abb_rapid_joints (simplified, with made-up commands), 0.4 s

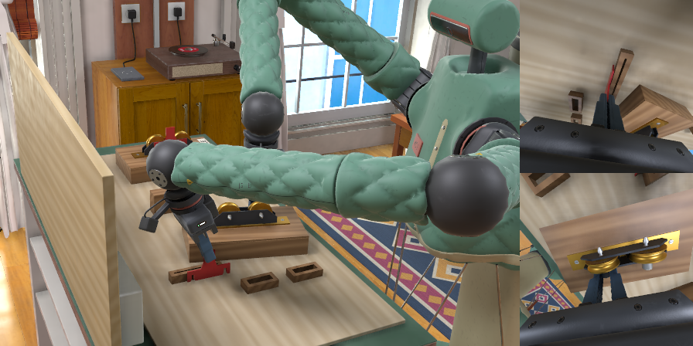R joints 129 6 -117 108 -56 63 -9, 600 173 81, 0 -2 -100, 100 4 0, 14. L joints 119 52 -120 101 122 -91 57, 723 327 62, -33 -9 -94, 27 -96 0, 1. Torso joints 485. Camera 857 1443 740, -18 -89 -41, -98 18 5
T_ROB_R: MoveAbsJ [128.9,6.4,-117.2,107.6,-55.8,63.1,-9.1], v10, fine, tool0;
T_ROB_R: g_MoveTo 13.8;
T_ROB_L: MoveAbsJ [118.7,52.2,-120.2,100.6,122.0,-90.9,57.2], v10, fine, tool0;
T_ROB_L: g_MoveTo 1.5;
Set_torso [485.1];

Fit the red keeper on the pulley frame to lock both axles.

T_ROB_R: MoveAbsJ [128.9,6.2,-117.1,107.4,-55.7,63.2,-9.1], v10, fine, tool0;
T_ROB_R: g_MoveTo 41.1;
T_ROB_L: g_MoveTo 0.0;
